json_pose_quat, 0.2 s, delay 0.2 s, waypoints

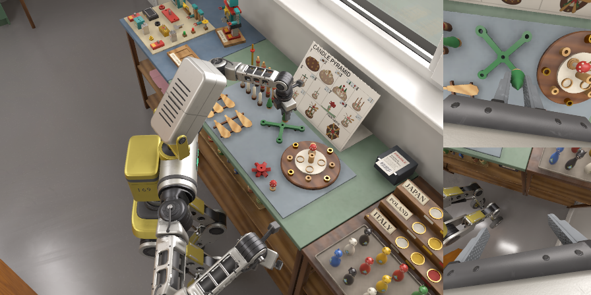R 304 -334 290, 17 30 -94, 86 -50 0, 110. L 464 370 146, 12 6 -99, 40 -92 0, 23. Base. Camera 225 -881 1508, -2 62 -78, 100 -1 -4
{"right": {"position": [0.304, -0.334, 0.290], "rotation": [0.087, -0.854, -0.491, -0.149], "gripper": 0.110}, "left": {"position": [0.464, 0.370, 0.146], "rotation": [0.015, -0.977, -0.202, -0.066], "gripper": 0.023}, "base": [0.000, 0.000, 0.000]}

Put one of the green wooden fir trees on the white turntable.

{"right": {"position": [0.303, -0.334, 0.291]}, "left": {"position": [0.526, 0.288, 0.155], "rotation": [0.010, -0.991, -0.115, -0.070], "gripper": 0.017}}
